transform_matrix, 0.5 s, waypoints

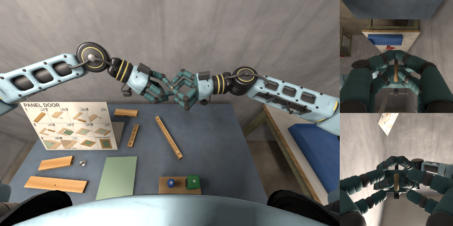R 417 -2 432, 0 99 -17, -100 0 0, 30, tips 19 -23 109, 19 23 109, -19 23 109, -19 -23 109. L 416 6 421, 0 -82 -57, 100 0 0, 0, tips 19 5 131, 19 -8 131, -19 -10 131, -19 10 131. Base. Head 0 55. Camera 126 0 721, 57 0 -82, 0 -100 0
right matrix: 0.005 -1.000 -0.001 0.417 -0.172 -0.002 0.985 -0.002 -0.985 -0.004 -0.172 0.432; gripper: 0.030; thumb: 0.019 -0.023 0.109; index: 0.019 0.023 0.109; middle: -0.019 0.023 0.109; ring: -0.019 -0.023 0.109
left matrix: 0.000 1.000 0.001 0.416 0.573 0.001 -0.819 0.006 -0.819 0.000 -0.573 0.421; gripper: 0.000; thumb: 0.019 0.005 0.131; index: 0.019 -0.008 0.131; middle: -0.019 -0.010 0.131; ring: -0.019 0.010 0.131
base: 0.000 0.000 0.000
head: -0.002 0.961

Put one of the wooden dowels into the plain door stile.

right matrix: 0.329 -0.943 -0.056 0.396 -0.476 -0.217 0.852 -0.112 -0.815 -0.254 -0.520 0.442
left matrix: 0.000 1.000 0.001 0.396 0.574 0.001 -0.819 -0.004 -0.819 0.000 -0.574 0.341; thumb: 0.019 0.001 0.129; index: 0.019 -0.005 0.130; middle: -0.019 -0.004 0.129; ring: -0.019 0.004 0.129
head: 0.001 0.961
